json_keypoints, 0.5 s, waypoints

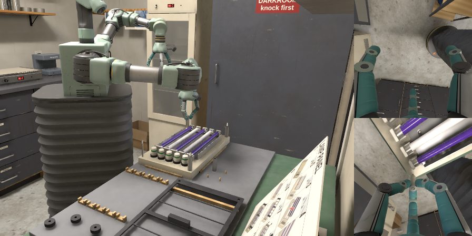R 477 -24 957, 1 1 -100, -98 18 0, 10, tips 0 -13 146, 12 6 146, -11 6 146. L 393 378 1141, 0 0 -100, 0 -100 0, 142, tips 0 82 147, 71 -41 147, -71 -41 147. Base. Camera 173 -1279 1359, 19 93 -30, 98 -19 2
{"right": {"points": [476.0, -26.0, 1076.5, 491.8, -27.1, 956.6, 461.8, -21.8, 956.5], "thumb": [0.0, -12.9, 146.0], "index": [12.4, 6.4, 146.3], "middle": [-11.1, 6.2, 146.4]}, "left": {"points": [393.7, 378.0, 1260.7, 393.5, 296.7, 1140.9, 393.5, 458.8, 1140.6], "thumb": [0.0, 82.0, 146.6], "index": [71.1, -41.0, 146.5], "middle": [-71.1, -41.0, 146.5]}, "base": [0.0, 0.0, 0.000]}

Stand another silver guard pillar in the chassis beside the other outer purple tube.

{"right": {"points": [476.4, -25.9, 1062.3, 487.1, -26.1, 942.4, 467.4, -22.6, 942.3], "thumb": [-0.5, -3.6, 141.6], "index": [2.2, 0.2, 141.1], "middle": [0.8, -1.6, 139.4]}}
